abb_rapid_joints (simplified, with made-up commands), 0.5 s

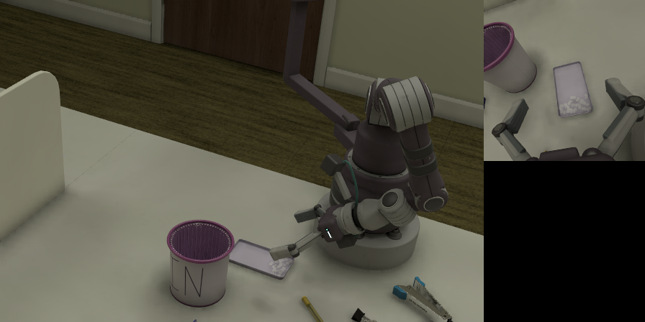R joints -57 57 28 138 71 19 -61, 169 38 66, 58 -58 -57, -70 -71 0, 92. Camera 597 838 757, -34 -78 -53, -93 35 8
MoveAbsJ [-57.1,57.3,28.4,137.6,70.9,19.3,-61.2], v10, fine, tool0;
g_MoveTo 92.0;

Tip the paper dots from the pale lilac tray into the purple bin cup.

MoveAbsJ [-55.2,64.3,23.9,136.4,70.1,11.1,-59.5], v60, fine, tool0;
g_MoveTo 73.0;
